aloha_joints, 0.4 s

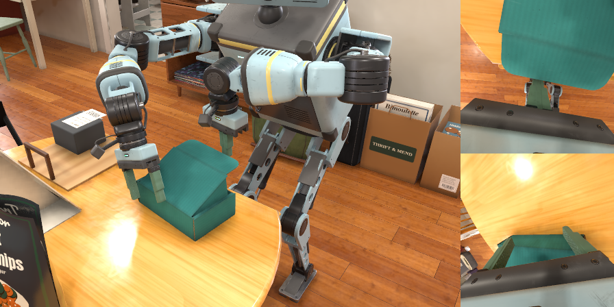R joints 128 12 -102 63 -72 60 52, 661 2 77, 14 38 -92, -7 -92 -39, 99. L joints 140 26 -101 109 -74 83 73, 450 79 124, -5 1 -100, -12 -99 -1, 0. Torso joints 302. Base. Camera 1183 651 690, -68 -52 -52, -61 80 0
[2.450, 0.458, -1.765, 1.905, -1.297, 1.451, 1.280, 0.00, 2.240, 0.203, -1.784, 1.096, -1.255, 1.044, 0.915, 0.90, 0.302, 0.000, 0.000, 0.000]

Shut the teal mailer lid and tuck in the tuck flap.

[2.413, 0.432, -1.777, 1.811, -1.328, 1.442, 1.217, 0.00, 2.203, 0.214, -1.809, 1.142, -1.292, 0.988, 0.952, 0.90, 0.302, 0.000, 0.000, 0.000]
